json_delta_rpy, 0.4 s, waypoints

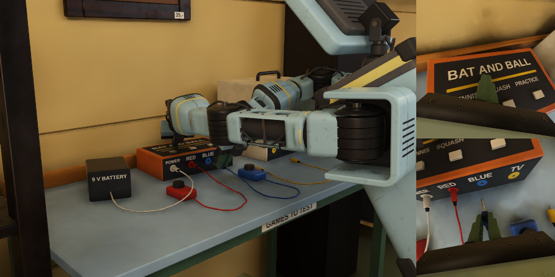R 620 2 48, 50 -10 -86, -20 -98 -1, 12. L 812 27 95, 58 -44 -68, -60 -80 0, 0. Base. Camera -250 1071 451, 64 -74 -22, -76 -65 -1

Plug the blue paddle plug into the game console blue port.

{"right": {"position": {"x": 18.4, "y": -10.9, "z": -0.4}, "rotation": {"roll": -0.3, "pitch": -0.3, "yaw": -0.8}, "grip": 0.00}, "left": {"position": {"x": -1.4, "y": 1.0, "z": -18.8}, "rotation": {"roll": 1.1, "pitch": 1.8, "yaw": 0.0}}}
